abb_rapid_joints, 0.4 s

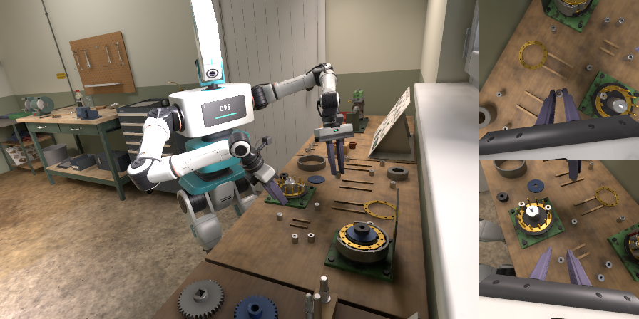R joints 70 34 -68 98 -93 76 -25, 482 -30 878, 4 48 -88, 100 -10 -1, 38. L joints 113 48 -116 102 -84 66 27, 521 222 903, 22 -10 -97, -42 -91 0, 19. Torso joints 308. Base. Camera 1135 -564 1363, -80 48 -36, 56 82 -12
T_ROB_R: MoveAbsJ [69.6,33.5,-67.9,97.6,-92.8,76.3,-25.4], vmax, fine, tool0;
T_ROB_R: g_MoveTo 37.8;
T_ROB_L: MoveAbsJ [112.7,47.9,-116.3,102.2,-83.5,65.7,26.9], vmax, fine, tool0;
T_ROB_L: g_MoveTo 18.7;
Set_torso [308.2];
Set_base [0.0,0.0,0.0];

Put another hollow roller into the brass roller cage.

T_ROB_R: MoveAbsJ [69.5,33.8,-67.9,93.8,-91.4,77.1,-32.2], vmax, fine, tool0;
T_ROB_L: MoveAbsJ [117.2,41.7,-114.9,117.7,-84.3,65.4,43.5], vmax, fine, tool0;
T_ROB_L: g_MoveTo 0.0;
